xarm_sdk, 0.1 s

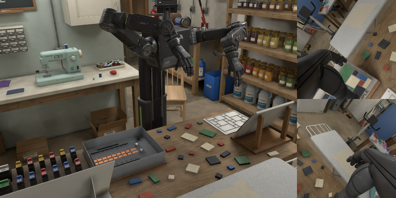R 490 -289 461, 0 0 -100, 100 0 0, 81, tips 13 -10 103, 18 89 104, 3 90 105, -11 90 102, -24 88 86. L 540 27 348, -8 12 -99, -89 44 12, 81, tips 13 11 103, 20 -89 104, 5 -90 105, -9 -33 56, -18 -33 50. Base. Camera 1303 -1120 837, -73 56 -41, 62 78 -3
right.set_servo_cartesian([490.5, -288.7, 460.6, -179.9, -0.1, 90.0])
right.set_gripper_position(850)
right.move_thumb(12.5, -10.3, 103.3)
right.move_index(17.8, 89.0, 104.3)
right.move_middle(3.3, 89.6, 105.3)
right.move_ring(-10.6, 89.9, 102.2)
right.move_little(-23.7, 87.8, 85.8)
left.set_servo_cartesian([540.1, 27.3, 348.5, 172.9, 4.2, -116.8])
left.set_gripper_position(850)
left.move_thumb(12.7, 10.6, 103.2)
left.move_index(19.9, -88.9, 104.3)
left.move_middle(5.3, -89.5, 105.2)
left.move_ring(-8.7, -33.2, 55.6)
left.move_little(-17.6, -32.8, 50.2)
base.move(0.0, 0.0, 0.0)

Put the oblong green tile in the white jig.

right.set_servo_cartesian([490.4, -288.6, 460.8, -180.0, 0.0, 90.1])
left.set_servo_cartesian([515.7, -11.9, 284.8, 171.2, 2.3, -137.4])
left.move_thumb(12.7, 10.3, 103.3)
left.move_index(19.9, -89.0, 104.3)
left.move_middle(4.8, -89.6, 105.2)
left.move_ring(-8.8, -33.3, 55.5)
left.move_little(-17.2, -32.7, 50.1)
